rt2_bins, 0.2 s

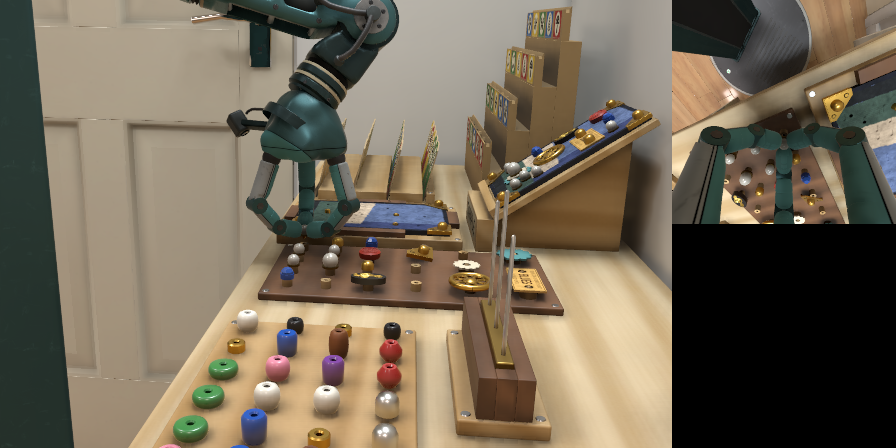R 197 -69 16, 0 0 -100, 100 6 0, 8, tips 0 -12 136, 11 6 136, -11 6 136. Base. Camera -111 -777 248, 42 86 -27, 90 -44 2

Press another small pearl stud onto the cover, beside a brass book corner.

0 138 128 136 127 125 145 255 128 128 128 128 128 128 128 128 128 128 128 128
